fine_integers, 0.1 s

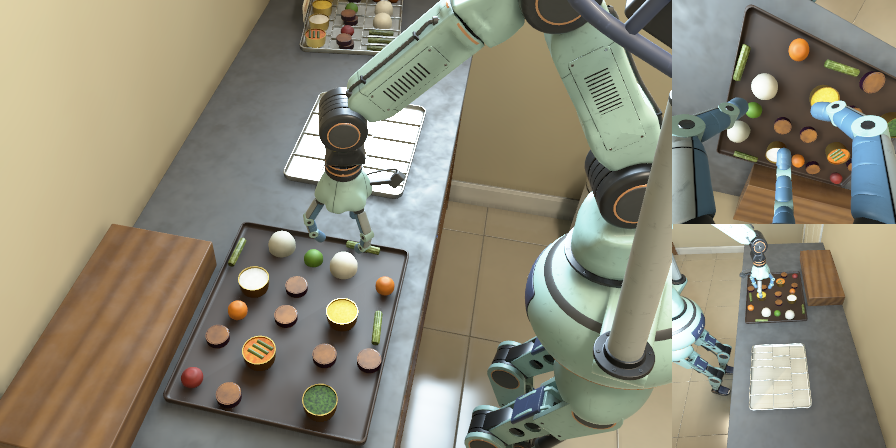R 400 174 157, 0 -1 -100, -6 100 -1, 72, tips 0 -50 147, 35 20 147, -35 20 147. Base. Camera 55 933 1067, 29 -62 -73, -91 -42 -1
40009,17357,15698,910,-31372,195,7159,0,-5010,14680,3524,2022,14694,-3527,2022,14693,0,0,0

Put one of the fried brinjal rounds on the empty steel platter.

41354,22069,13298,1183,-31330,70,6112,0,-3910,14680,3293,1876,14690,-3296,1875,14690,-12,0,-1
